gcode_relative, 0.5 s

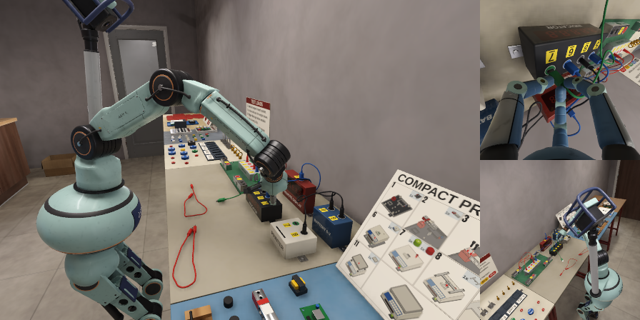R 561 -223 101, 31 61 -73, 31 66 68, 11, tips 0 -20 146, 12 9 148, -4 4 142. Base. Camera 236 -956 499, 25 91 -33, 96 -27 -1

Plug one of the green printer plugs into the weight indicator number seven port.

G91 G1 X-0.6 Y-1.3 Z-3.0 A-0.2 B0.0 C-0.9 S0.0
